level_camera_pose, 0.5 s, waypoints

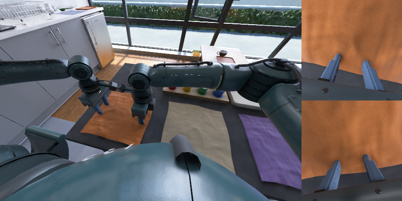R -31 384 243, -1 100 -1, 24 1 97, 47. L -223 384 293, 0 100 0, -24 0 -97, 45. Base. Head 14 49. Camera 1177, 0 75 66, 100 0 0
R492596311499600499524501597047 L444596323500600500476500403045 B500500500 E500500

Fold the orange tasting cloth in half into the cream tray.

R492596311499600499524501597040 L444596323500600500475500403040 E501500
